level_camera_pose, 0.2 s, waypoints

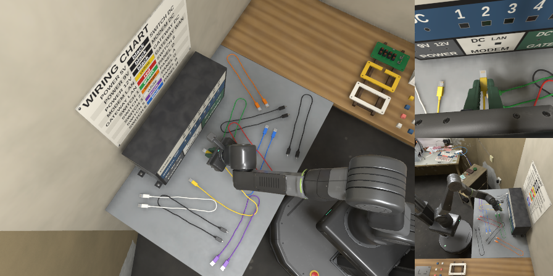R 0 1035 267, -44 86 26, 52 1 85, 12. Base. Camera 1878, -1 95 30, 100 1 0
R500759317456586526552501585012 B500500500

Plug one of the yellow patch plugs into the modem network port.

R500758326457586527552500585000
